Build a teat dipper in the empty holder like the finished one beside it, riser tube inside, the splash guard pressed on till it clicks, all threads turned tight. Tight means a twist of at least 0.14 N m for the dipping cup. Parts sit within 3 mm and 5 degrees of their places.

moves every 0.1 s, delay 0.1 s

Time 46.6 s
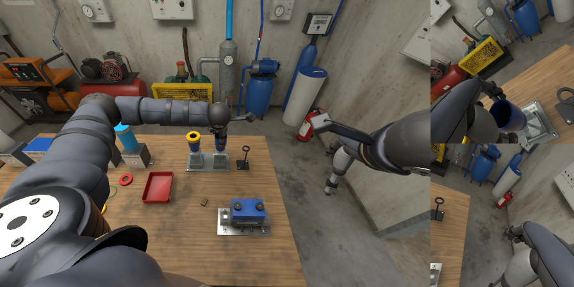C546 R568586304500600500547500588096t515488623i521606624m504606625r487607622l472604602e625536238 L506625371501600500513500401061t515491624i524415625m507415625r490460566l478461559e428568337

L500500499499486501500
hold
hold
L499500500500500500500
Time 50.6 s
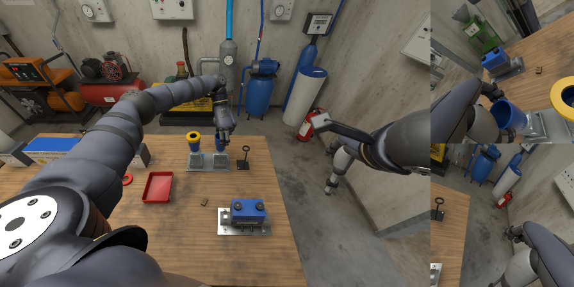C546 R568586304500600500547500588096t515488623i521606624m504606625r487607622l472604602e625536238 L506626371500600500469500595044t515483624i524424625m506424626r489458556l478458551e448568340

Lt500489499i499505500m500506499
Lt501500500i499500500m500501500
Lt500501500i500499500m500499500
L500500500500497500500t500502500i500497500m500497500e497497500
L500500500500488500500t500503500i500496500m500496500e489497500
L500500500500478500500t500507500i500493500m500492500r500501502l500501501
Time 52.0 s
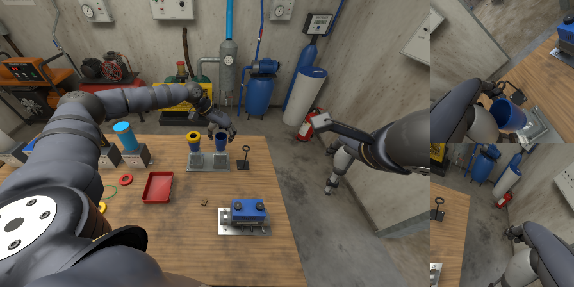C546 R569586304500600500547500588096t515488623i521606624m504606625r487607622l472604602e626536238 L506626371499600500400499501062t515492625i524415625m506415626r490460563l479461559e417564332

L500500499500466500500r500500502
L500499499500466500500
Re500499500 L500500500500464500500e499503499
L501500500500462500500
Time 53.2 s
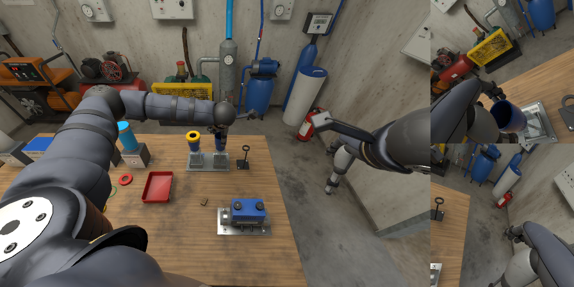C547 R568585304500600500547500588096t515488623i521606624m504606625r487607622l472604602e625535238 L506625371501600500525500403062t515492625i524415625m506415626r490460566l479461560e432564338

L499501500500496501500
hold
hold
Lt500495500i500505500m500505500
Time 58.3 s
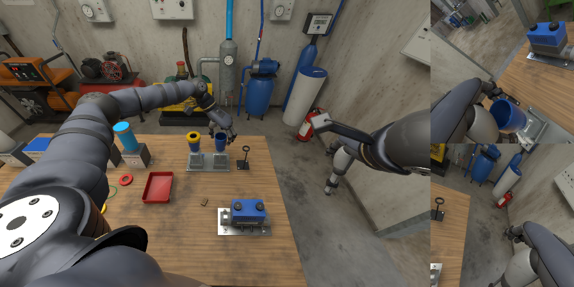C547 R569586304500600500547500588096t515488623i521606624m504606625r487607622l472604602e626536238 L506626371499600500406499534061t515492624i524415626m506416625r490460562l479461556e423567335

L501500500500461500500r500500502
L500500500500464500500r500500502l501500502
L500500500500466500500r500500502
Re500500500 L500500499500466500500e495498497
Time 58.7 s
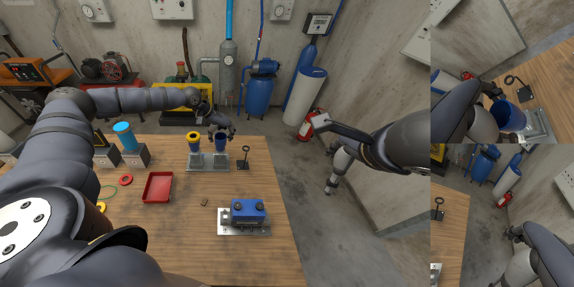C546 R568586304500600500547500588096t515488623i521606624m504606625r487607622l472604602e625536238 L506626371499600500403499474061t515492624i524415626m506416625r490460565l478461559e414561331

L500500499500464500500
L500500500500462500500
L501499501500459500500
L501499501500454500500
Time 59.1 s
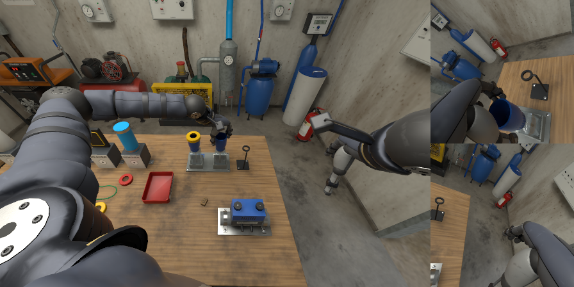C546 R568586304500600500547500588096t515488623i521606624m504606625r487607622l472604602e626536238 L506626370499600499429499429061t515492624i524415626m506416625r490460566l479461560e413561331

L501499501501450500500
L500500501501448500500
L500500501500450501500
L500501500499459501500e536505511
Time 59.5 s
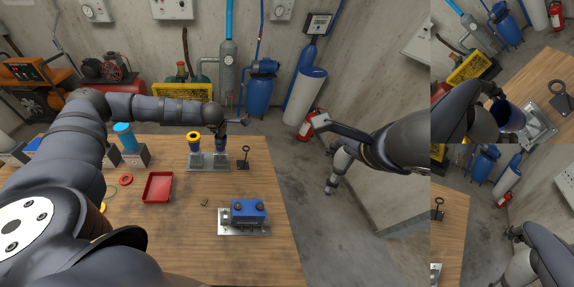C546 R568586304500600500547500588096t515488623i521606624m504606625r487607622l472604602e625536238 L506626371501600500493500400061t515492624i524415626m506416625r490460566l479461560e424565336

L500501499500471501500
L499500500500485501500
hold
hold
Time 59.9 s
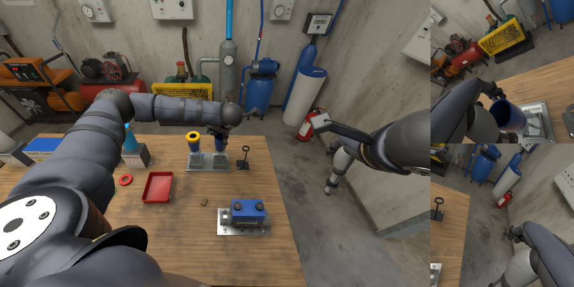C547 R568586304500600500547500588096t515488623i521606624m504606625r487607622l472604602e625536238 L506626371500600500537500407061t515492624i524415626m506416625r490460566l479461560e435567339

hold
Lt500495500i500505500m500505500
hold
Li500505500m500505500
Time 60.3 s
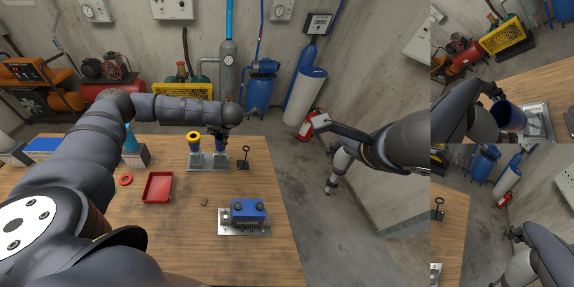C546 R568586304500600500547500588096t515488623i521606624m504606625r487607622l472604602e625536238 L506626371500600500537500407059t515490625i524416626m506417625r490460566l479461560e436567339

Lt500496500i500505500m500505500
Lt500496500i500505500m500505500
Lt500496500i500506500m500505500
Lt500499500i500501500m500501500
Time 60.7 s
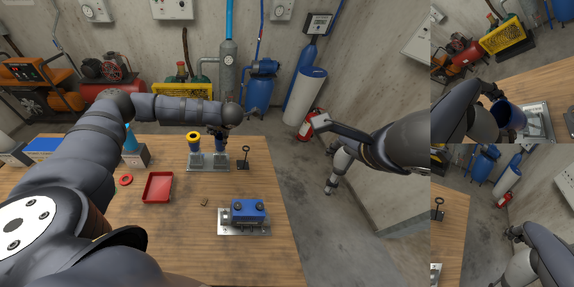C546 R568586304500600500547500588096t515488623i521606624m504606625r487607622l472604602e626536238 L506626371500600500537500407048t515486625i524423626m506423626r490460566l479461560e436567339

Lt500490499i499504499m500504499r500500499l500500499
Lt501481497i499508499m500507498r500500497l500500497
Lt501477496i499510498m500510497
L500500499500503500500r500500497l501500497
L500500500500513500500t502478496i499513498m500512497r500500497
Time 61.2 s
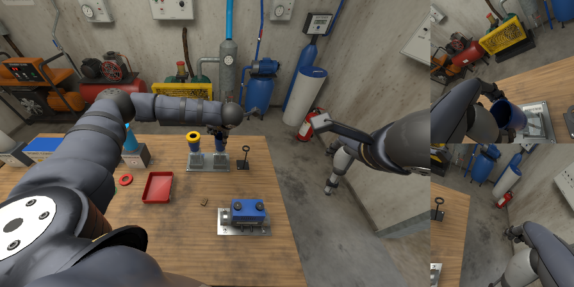C547 R568586304500600500547500588096t515488623i521606624m504606625r487607622l472604602e625536238 L506626371500600500537500407044t515484624i524424625m506424625r490460563l479461557e436567339

L500500500500526500500l501499498
L500500500500540500500t502477495r500500497l500500498e465493490
L500500499500549499500
L500500499500552499500r500499497l500500498
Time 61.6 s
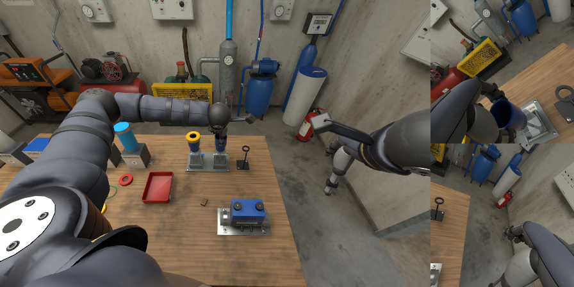C546 R568586304500600500547500588096t515488623i521606624m504606625r487607622l472604602e625536238 L506626371499600500492500400044t515484624i524425626m506425625r490460560l479460554e427565337

L500500499500550499500e471491487
L500500500500544500500
L500500500500539500500r499499499l500499499e488491494
L500500500499536499500
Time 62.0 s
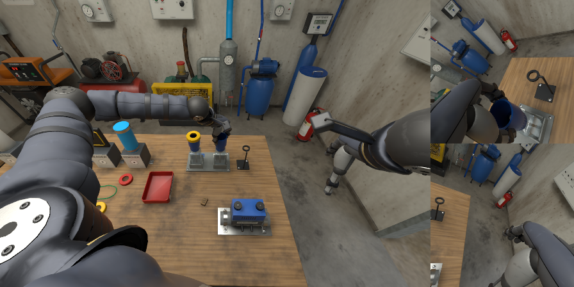C546 R568586304500600500547500588096t515488623i521606624m504606625r487607622l472604602e626536238 L506626371499600500430499429044t516484624i524425626m506425625r490459557l479460552e414562331

L500500500500535499500
L500500500500535500500r500499499l500499499
L500500500500535500500
L501500500500538500500e513515506
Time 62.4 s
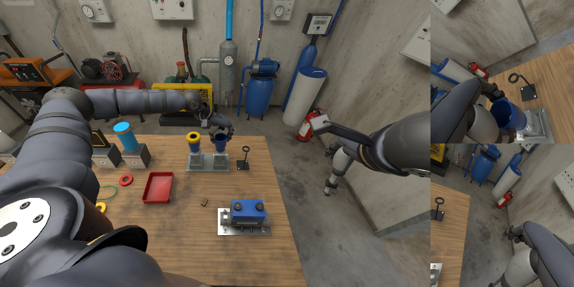C546 R568587304500600500547500588096t515488623i521606624m504606625r487607622l472604602e626536238 L506627371499600500404499473044t516484624i524425626m506425625r490458556l478459551e413562331

L500500500500541500500
L500500499500544500500
L500500499500549500500
L500500499500553500500
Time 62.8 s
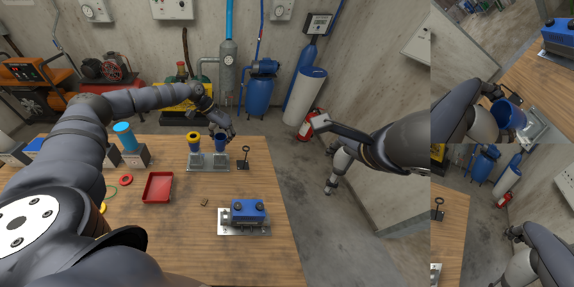C547 R568586304500600500547500588096t515488623i521606624m504606625r487607622l472604602e626536238 L506627371499600500406499535044t516484624i524425626m506425625r490458556l478458551e421567334

L501500499500554500500e553502514
L501500499500549500500
L500500500500538500500
L499500500501525501500
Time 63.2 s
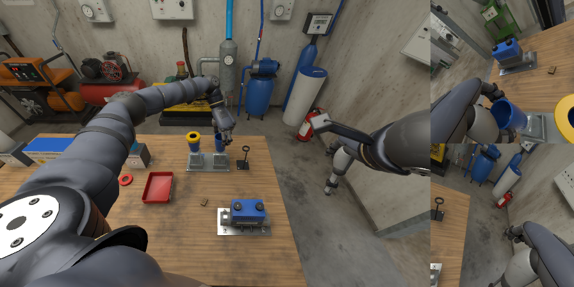C547 R568586303500600500547500588096t515488623i521606624m504606625r487607622l472604602e625536238 L506627370501600499454501589044t516484624i524425626m506425626r490458556l478458551e441569340

L499500500501512501500
hold
hold
hold
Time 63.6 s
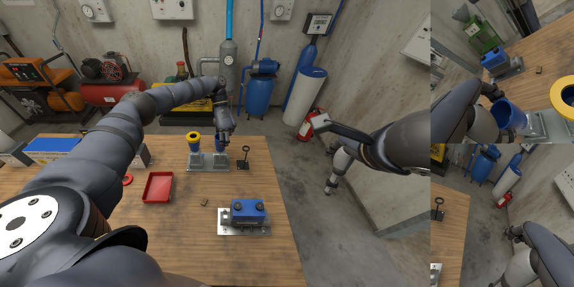C546 R568586304500600500547500588096t515488623i521606624m504606625r487607622l472604602e626536238 L506627371500600500469500595044t516484624i524425626m506425626r490458556l478458551e449569340

Lt500487498i499507499m500506498
Lt500499500i500501500m500501500
Lt500501500i500499500m500499500
L500500500500498500500t500502500i500497500m500497500
L500500500500489500500t500503500i500496500m500496500
L499500500500477500500t500506500i500493500m500493500r500501502l500501501e476499498
L499500500500463500500i500493500m500493500r500501504l501502503
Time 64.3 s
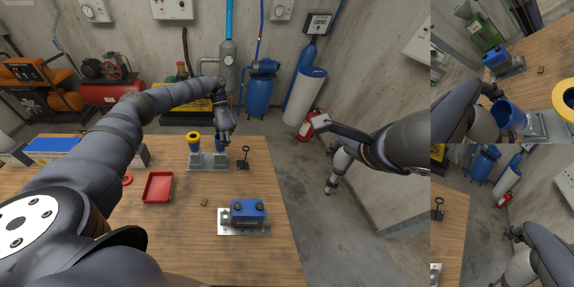C546 R568586304500600500547500588096t515488623i521606624m504606625r487607622l472604602e625536238 L506627371500600500462500593050t515487625i524421626m506422626r490458556l478458551e447569340

L499499500500452500500t500503500l501502505
L499499500500448499500i499499500r500501506e448497487
L500499500500448499500
L501499499500452499500r500501504l500500502
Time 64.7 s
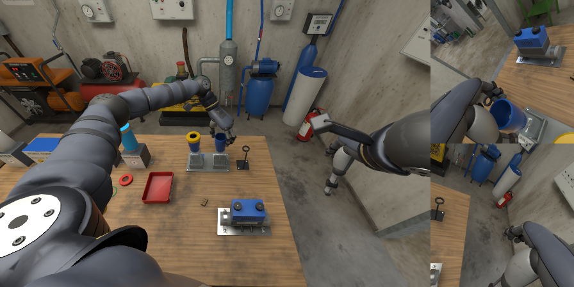C547 R568586304500600500547500588096t515488623i521606624m504606625r487607622l472604602e626536238 L506627371499600500414499551062t515492625i524415626m506415626r490459561l479461556e428569336

L501499499500457499500t500499500r500500502e470484488
L500500500500461500500r500500502l500500502
L500500500500463500500
L500500499500465500500l501500502
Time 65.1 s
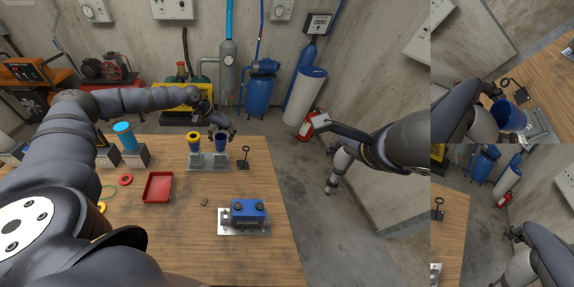C546 R568586304500600500547500588096t515488623i521606624m504606625r487607622l472604602e625536238 L506626371499600500401499487061t515491625i523415626m506415626r490460565l478461558e415563332

L500500499500466500500
Re500500500 L500500500500465500500e499505499
L501500501500463500500
L500500501500459500500
